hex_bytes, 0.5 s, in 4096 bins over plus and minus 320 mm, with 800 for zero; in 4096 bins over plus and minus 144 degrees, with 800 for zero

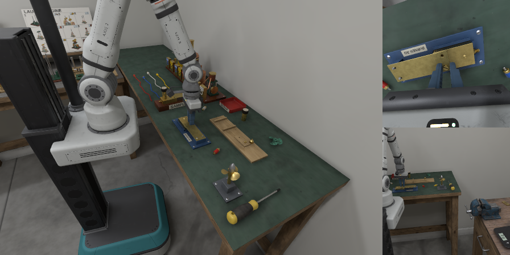R 12 504 705, 0 100 0, -29 0 96, 14. Camera 1426, 2 61 79, 100 -3 0

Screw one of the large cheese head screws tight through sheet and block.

7FC7FE8038008004BCDE7
